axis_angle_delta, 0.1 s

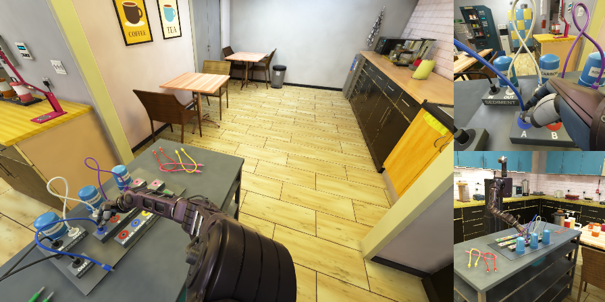R 596 -351 74, 36 59 -72, 86 -52 0, 0, tips 13 31 104, 14 46 105, 6 36 61, -9 34 54, -18 33 49. Base. Head -78 37. Camera 69 -88 684, 16 -78 -60, -98 -20 0

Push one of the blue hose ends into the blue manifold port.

position: -0.1 0.1 -0.3; thumb: 0.1 1.3 -0.4; index: 0.2 -1.3 -0.5; middle: 0.0 0.0 -0.3; ring: 0.0 0.0 -0.1; little: 0.1 0.0 -0.1
base: 0.0 0.0 0.0
